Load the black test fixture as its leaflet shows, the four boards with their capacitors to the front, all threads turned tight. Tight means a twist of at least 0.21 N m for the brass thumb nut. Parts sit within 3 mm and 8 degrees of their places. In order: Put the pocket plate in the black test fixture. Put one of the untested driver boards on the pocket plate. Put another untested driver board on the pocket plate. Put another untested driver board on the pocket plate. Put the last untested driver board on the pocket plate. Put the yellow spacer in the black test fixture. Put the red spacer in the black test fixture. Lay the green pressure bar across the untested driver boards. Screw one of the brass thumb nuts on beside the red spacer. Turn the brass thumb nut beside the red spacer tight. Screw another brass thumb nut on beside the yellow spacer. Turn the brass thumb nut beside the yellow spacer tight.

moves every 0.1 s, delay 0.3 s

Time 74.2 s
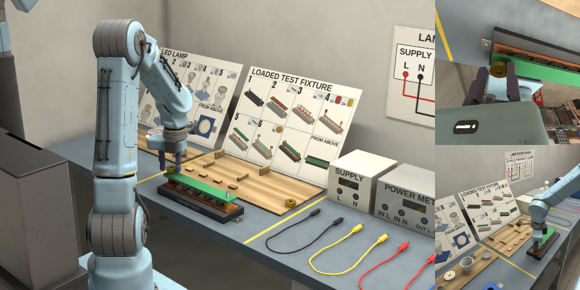C522 R470668621500600499597500474035e447566563

R501500507501447500500
R498500507500446500500
R496500507500446499500
R494500506500444499500
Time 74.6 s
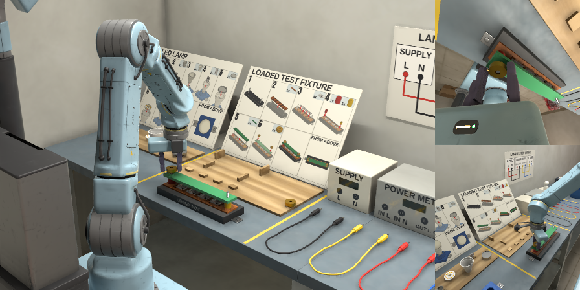C522 R470668623500600500597500525035e448566564

R493500504500444500500
R493500503500445500500
R492500501500444500500
R492500500500446500500
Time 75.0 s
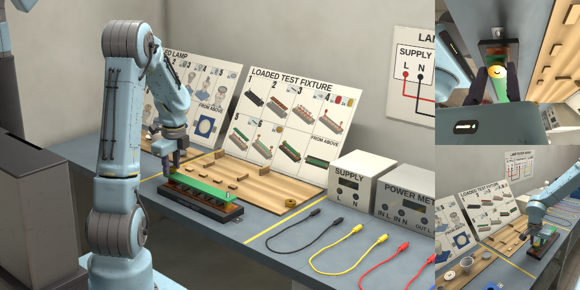C522 R468668626501600500547499588035e451566564

R492500498500447500500
R493500496500447499500
R494500495500446499500
R495500495500447500500
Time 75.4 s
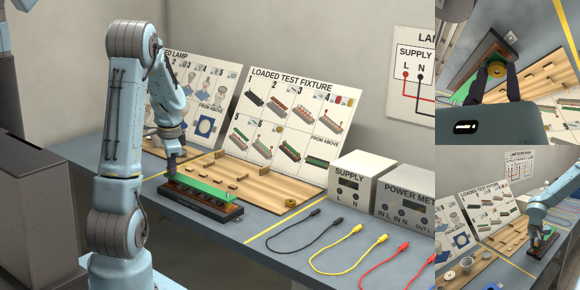C522 R465668626500600501466500594035e453566564

R497500494500448500500
R498500493500450500500
R499500492500449500500
R501500492500450499500
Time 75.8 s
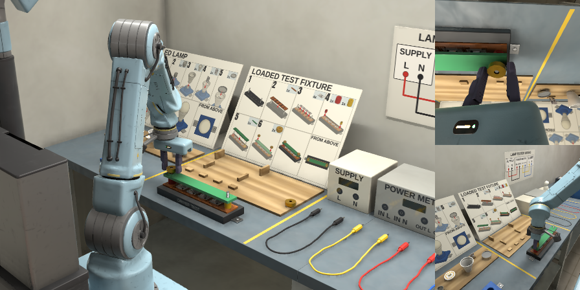C522 R463668624500600500409500541035e455566562

R502500493500450499500
R503500493500449500500
R505500494500449500500
R506500495500450500500e510500495
